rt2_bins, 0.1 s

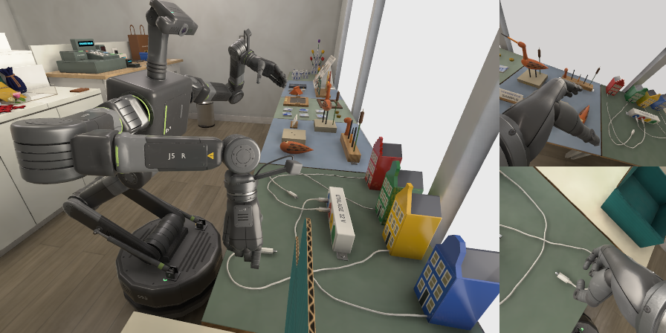R 529 -419 40, 2 38 -92, 20 -91 -37, 12, tips 17 28 107, 17 66 108, 6 44 74, -10 40 66, -22 39 60. L 452 239 284, 36 -72 -59, -88 -48 5, 96, tips 15 12 123, 21 -106 124, 4 -106 125, -13 -107 122, -28 -104 102. Base. Camera 603 -802 456, -20 86 -48, 97 23 1

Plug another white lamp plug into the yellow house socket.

0 132 133 123 109 129 127 222 128 128 128 128 128 128 128 128 128 128 128 128 128 128 128 128 128 128 128 128 128 0 128 128 128 128 128 128 128 128 128 128 128 128 128 128 128 128 128 128
